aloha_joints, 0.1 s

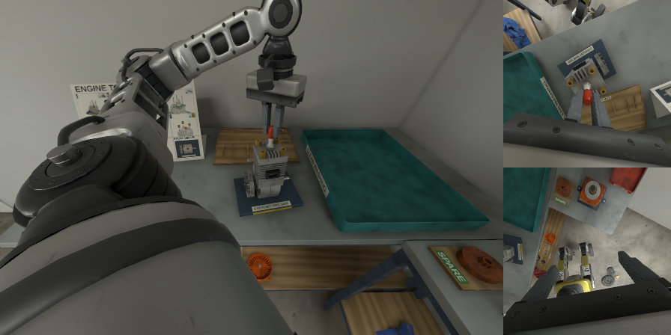R joints 157 40 -120 93 -41 106 -133, 345 -209 421, 0 0 -100, 0 -100 0, 110. L joints 99 75 -73 117 104 -111 -113, 347 327 237, 1 0 -100, -37 93 -1, 16. Torso joints 361. Base. Head 53 42. Camera 89 66 441, 45 59 -67, 80 -60 0
[1.727, 1.303, -1.277, 2.043, 1.816, -1.934, -1.976, 0.15, 2.747, 0.691, -2.087, 1.624, -0.710, 1.858, -2.319, 1.00, 0.361, 0.000, 0.000, 0.000, 0.924, 0.734]

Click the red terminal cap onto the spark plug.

[1.717, 1.308, -1.286, 2.046, 1.811, -1.929, -1.982, 0.09, 2.746, 0.687, -2.087, 1.619, -0.709, 1.859, -2.320, 1.00, 0.361, 0.000, 0.000, 0.000, 0.923, 0.734]
